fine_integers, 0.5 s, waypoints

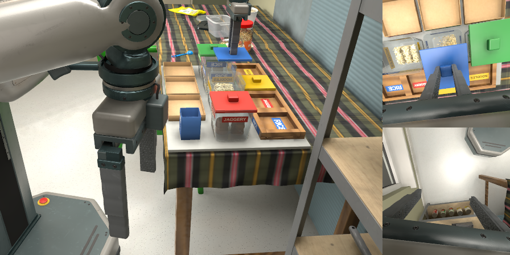R 547 -442 245, 0 0 -100, 0 100 0, 128. L 632 419 175, -1 0 -100, -27 96 0, 29. Base. Camera 682 -825 607, -12 84 -52, 98 17 4
54738,-44152,24516,6,-31396,-18,12800,63205,41917,17534,4255,-31077,-21,2912,0,0,0

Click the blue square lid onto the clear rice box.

54692,-44136,24546,4,-31393,-23,12800,59294,41380,15149,4224,-30745,980,2436,2,-1,1
